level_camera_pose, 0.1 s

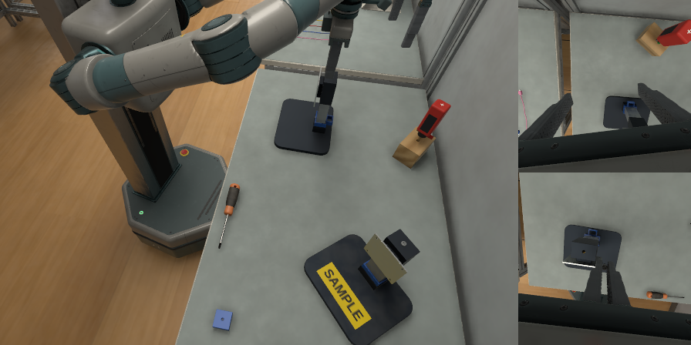R 199 566 725, -1 100 -1, -19 -1 -98, 10. L 416 528 873, 0 100 0, 3 0 -100, 128. Base. Camera 850, 1 83 56, 100 -1 0
R550641431499600499481499402010 L604632468500600500503500400128 B500500500

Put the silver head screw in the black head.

R555644442500600500481500402000
